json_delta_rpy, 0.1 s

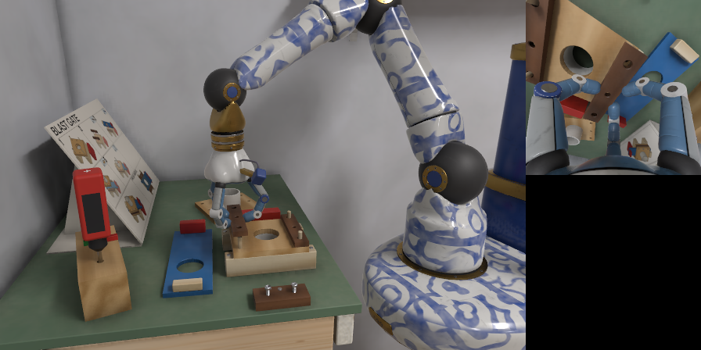R 417 -181 921, -1 0 -100, 97 -26 -1, 31, tips 0 -28 133, 18 11 132, -18 12 132. Base. Camera 639 493 1248, -37 -87 -31, -92 40 -1

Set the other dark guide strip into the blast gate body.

{"arm": {"position": {"x": 0.0, "y": 0.5, "z": -1.7}, "grip": 0.11}}
